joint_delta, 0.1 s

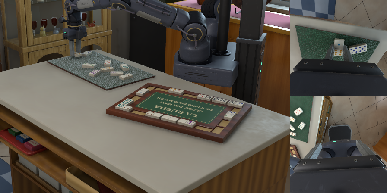R joints -52 16 -2 91 -12 89 52, 309 3 316, 0 0 -100, 0 -100 0, 110. L joints 18 60 34 59 -52 75 -2, 624 244 35, 0 0 -100, -37 -93 0, 27. Torso joints 482. Base. Camera -447 2178 713, 32 -87 -38, -93 -35 3

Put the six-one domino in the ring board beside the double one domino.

L504471502520513510516488
